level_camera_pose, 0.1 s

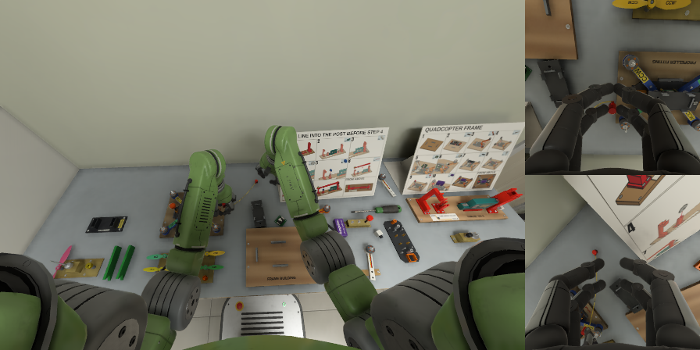R 30 602 440, -8 97 25, 82 20 -53, 21, tips 18 -19 146, 18 19 147, -18 19 147, -18 -19 146. L -145 641 316, 0 100 0, -100 0 -4, 0, tips 18 8 146, 18 -5 146, -18 -13 146, -18 14 146. Base. Head -2 54. Camera 741, 0 81 59, 100 0 0
R508650360492597525582520447021t500500500i500500500m500500500r500500500 L464660329500600500400500496000t500500500i500500500m500500500r500500500 B500500500 E500500

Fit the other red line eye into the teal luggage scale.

R496657368494599514583513446022 L464660329500600499400500496000t500497499i500504498m500505498r500496498
